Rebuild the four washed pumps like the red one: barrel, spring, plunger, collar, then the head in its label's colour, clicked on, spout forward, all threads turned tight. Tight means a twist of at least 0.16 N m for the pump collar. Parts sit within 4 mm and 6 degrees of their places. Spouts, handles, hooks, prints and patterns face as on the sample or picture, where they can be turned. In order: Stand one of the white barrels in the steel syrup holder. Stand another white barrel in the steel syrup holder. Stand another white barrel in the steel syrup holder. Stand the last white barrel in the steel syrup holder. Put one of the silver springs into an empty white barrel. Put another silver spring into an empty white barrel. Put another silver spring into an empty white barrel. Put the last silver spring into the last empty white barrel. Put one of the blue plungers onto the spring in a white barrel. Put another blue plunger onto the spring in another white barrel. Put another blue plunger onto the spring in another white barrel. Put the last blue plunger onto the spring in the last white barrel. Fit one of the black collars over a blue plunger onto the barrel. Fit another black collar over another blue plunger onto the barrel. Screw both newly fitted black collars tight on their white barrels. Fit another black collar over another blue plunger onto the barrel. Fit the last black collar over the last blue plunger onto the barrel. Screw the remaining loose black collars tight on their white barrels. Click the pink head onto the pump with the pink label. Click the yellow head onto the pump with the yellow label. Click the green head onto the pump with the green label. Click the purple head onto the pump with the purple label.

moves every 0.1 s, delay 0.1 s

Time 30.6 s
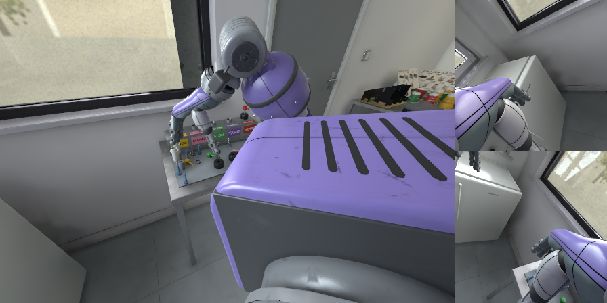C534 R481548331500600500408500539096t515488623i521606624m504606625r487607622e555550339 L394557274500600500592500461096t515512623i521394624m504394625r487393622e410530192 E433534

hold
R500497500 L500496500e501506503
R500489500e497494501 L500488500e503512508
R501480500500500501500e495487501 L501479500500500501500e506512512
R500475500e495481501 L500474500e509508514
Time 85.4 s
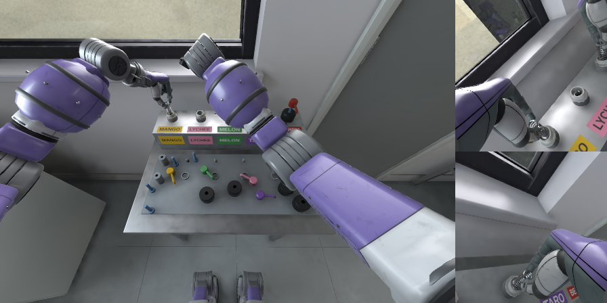C555 R503591367503600502564497577006t516531624i516559626m507545563r490543556e534566292 L447591367501600504466504406006t516469624i516441625m506455562r490457556e403559278 E500555

R500517500e505503500 L500517500
R500510500e504501501 L500510500
R500507500e504500501 L500506500
R500503500e502499501 L500503500
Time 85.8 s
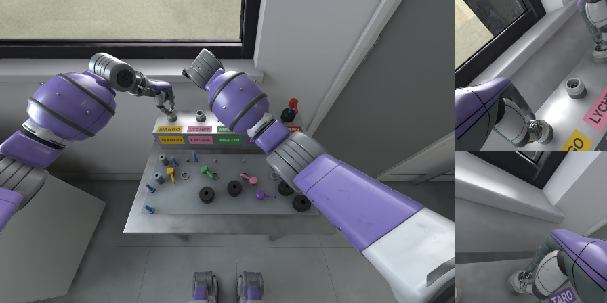C555 R503596367503600502564497577006t517531624i516559626m507545563r490543556e536566292 L447596367501600504466504406006t516469624i516441625m506455562r490457556e404561277 E500555

Re501499501
R500500500
hold
Rt501510498i501490497 Lt501491497i502509497
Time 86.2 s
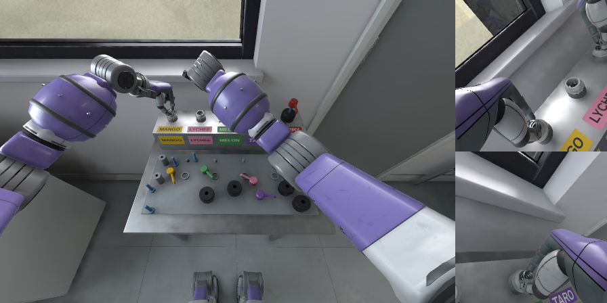C555 R503597367503600502564497577006t517531624i516559626m507545563r490543556e537566293 L447596367501600504466504406006t516469624i516441625m506455562r490457556e404561277 E500555

Rt500503499i500497499 Lt500497499i500503499
Rt500499500i500501500 Lt500501500i500499500
Rt500499500i500501500 Lt500501500
Rt500499500i500502500 Lt500502500i500498500
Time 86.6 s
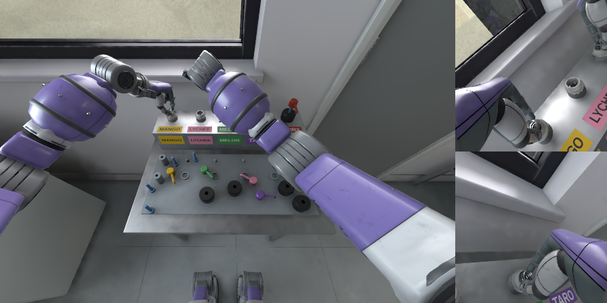C555 R503597367503600502564497577009t516529624i516561626m507545563r490543556e537566293 L447596367501600504466504406009t516471624i516439625m506455562r490457556e404561277 E500555

Rt500498500i500502500 Lt500502500
Rt500494500i500507500m500500502r500499502 Lt500505500i499494500m500500502r500501502
Rr500499505 Lt500503500m500503504r500501505
Rt499498500i499505499m500499507r500499505 Lm500501505r500501505
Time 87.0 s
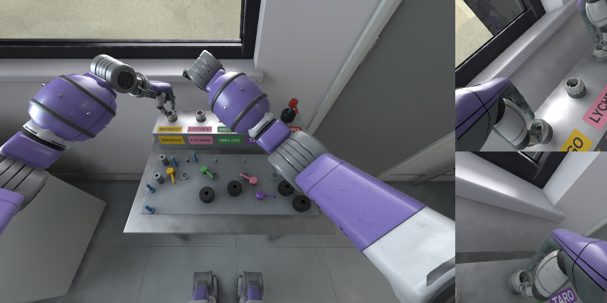C555 R503596367503600502564497577017t516524624i516567626m507545565r490542559e537566293 L447596367501600504466504406015t515475624i515433625m506456565r490458559e404561277 E500555

Rt499501500m500500506r500499505 Li500498500m500501508r500501505
R500499500m500500506r500499505 L500499500r500501505
R500496500r500499504 L500496500m500500505r500501504
R498493499500499500500r500499503e503496504 L500493498500501500500r500501503
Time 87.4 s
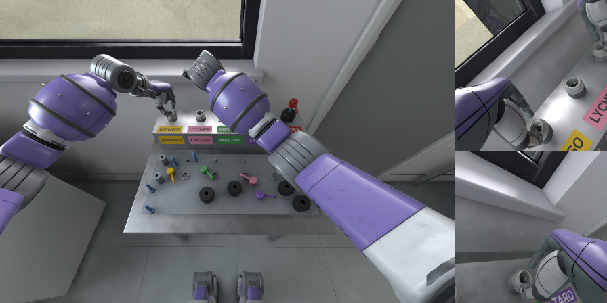C555 R503595367502600502564497577016t515525624i515569625m507544572r490541565e537566293 L447595367501600504466504406016t515475624i515431625m507457573r490459565e404561277 E500555

R492492494500496500500m500500502e506496504 L498493491500503500500m500500502
R485494488500491500500e508497503 L496494482500505500500
R475497481500484500500e511499502 L494498471500507500500
R468503477499479500500m499500501e512501501 L493503464499509500500
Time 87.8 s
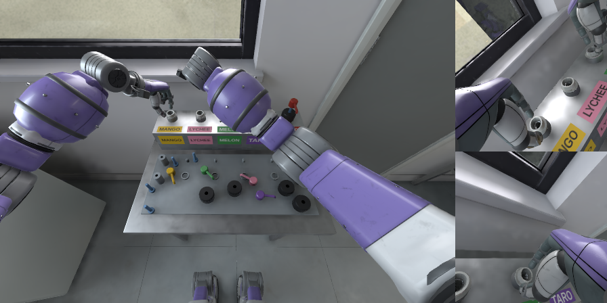C555 R497593362502600502554497584016t515525624i515569625m507544573r490540566e540565294 L446593360501600504460504409015t515475624i515431625m507457574r490460566e399560273 E500555

R464508473499473500500e511506498 L492507457499513500500
R463508472499470501500e509509495 L492508455499515500500
R464510473500469501500 L491510452499516500500
R464511473500468501500 L491512450499518499500
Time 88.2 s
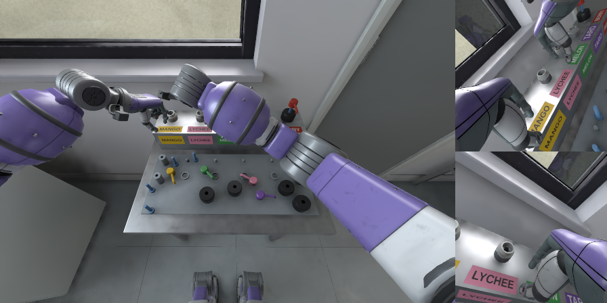C555 R482597351501600503516497599016t515525624i515569625m506544574r490540566e543568292 L442597342501600503442503418015t515475624i515431625m507457574r490460566e388556259 E500555

R465511474500468501500 L490512451499518499500
R464511474499468501500 L490514451499518500500
R463512473499468501500 L491514452499517500500
R463512473500469501500e498502499 L492513455499516500500
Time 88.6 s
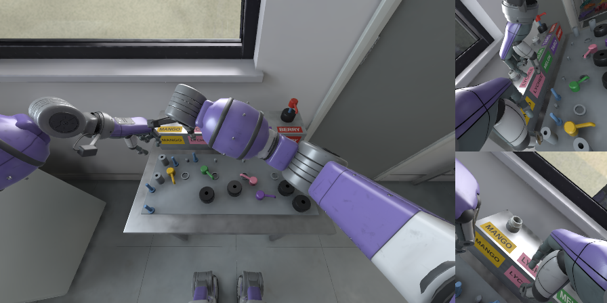C555 R467601340500600502471498596016t515525624i515569625m506544574r490540566e544571290 L439602322502600502424503435015t515475624i515431625m507457574r490460566e379547244 E500555

R465512474500472501500 L492511459499513500500
R469510478500477501500 L493510464499510499500
R475508482499484501500 L495508472499508499500
R482505487499489500500 L496506480500505500500
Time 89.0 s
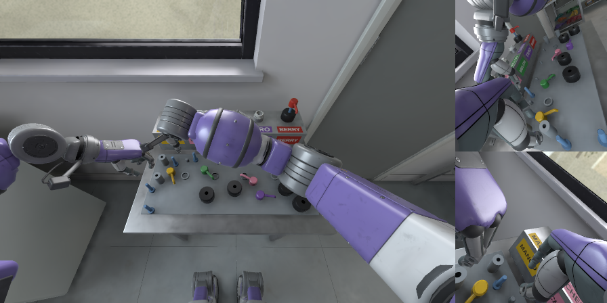C555 R454606331498600502441497581016t515525624i515569625m506544574r490540566e541571290 L436606307503600502415503448015t515475624i515431625m507457574r490460566e375535237 E500555

R488503492500493500500 L497503487500503500500
R493502495 L498502491
L500501496499501500500
hold
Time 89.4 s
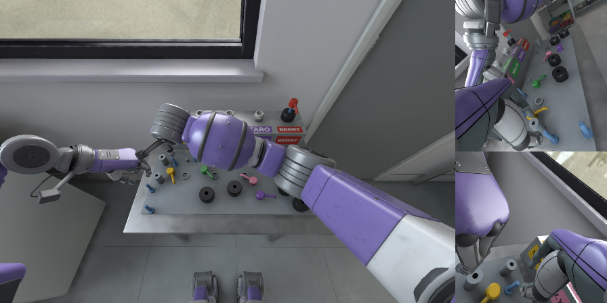C555 R451607328498600502436497577016t515525624i515569625m506544574r490540566e539572289 L435607303503600501413503450015t515475624i515431625m507457574r490460566e375531235 E500555

hold
hold
R500505501t500501500 L499504501t500499500i500502500
R500512502t500505499i500496499r500500499 L499510501t500494499i501506499m500500499r500500499
R500520502500499500500t500502500i500499500r500500501 L499516501t500499500i500501500m500499500r500500501
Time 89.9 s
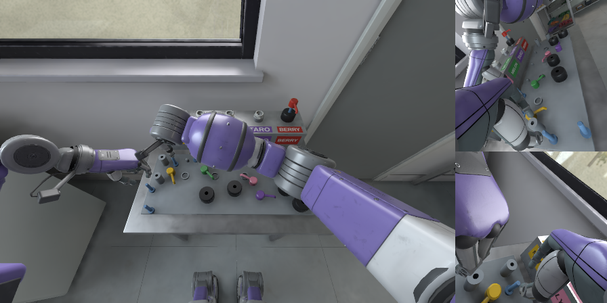C555 R451608329498600502436497577016t515526624i515569625m506544574r490540566e539572289 L435608303502600501413503451014t515474624i515432625m507457574r490460566e375533235 E500555

R500524501t500502500i500499500r500500501 L500518501t500495499i500505499m500500499r500500499
R500523500t500505499i500495499m500500499r500500499 L500519500t499501501i499499501m500500501r500500501
R500518499t500499500i500501500m500500501r500500499 L500519500t500498500i500503500r500500499
R500512499t500504499i500497499m500499500 L500516500t500502500i500498500r500500501
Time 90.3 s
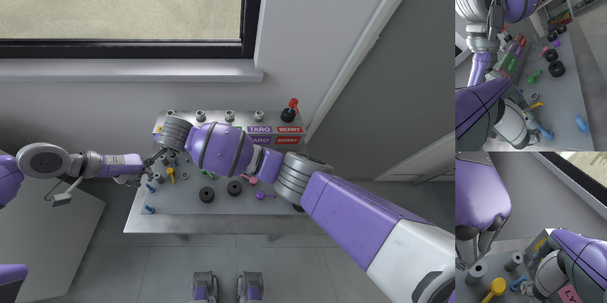C555 R451617329498600502436497577009t515530624i515565624m506544573r490540566e539575286 L435615303503600501413503451010t515471624i515435625m507457574r490460566e376539236 E500555

R500508500t500497501i500501501m500500501r500500501 L500513500t500502500
Rt500501500i500499500 L500507500
Rt500506499i500495499m500500498r500500498
R500500500t500498500i499500500m500500501r499500500
